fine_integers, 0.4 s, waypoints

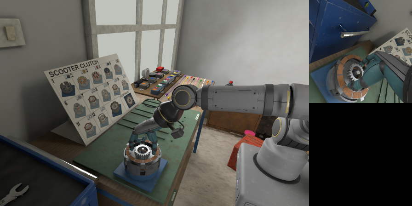R 483 255 912, -1 1 -100, 97 25 -1, 39, tips 13 4 105, 13 74 106, 5 37 61. Base. Camera 303 620 1279, 35 -82 -45, -90 -42 7
48330,25528,91163,-19197,-24663,-58,3855,1284,424,10548,1299,7415,10635,506,3663,6127,0,0,0

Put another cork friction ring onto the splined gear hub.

48334,25517,91015,-19289,-24556,-281,3297,1293,744,10525,1302,6999,10611,508,3670,5631,1,5,-3
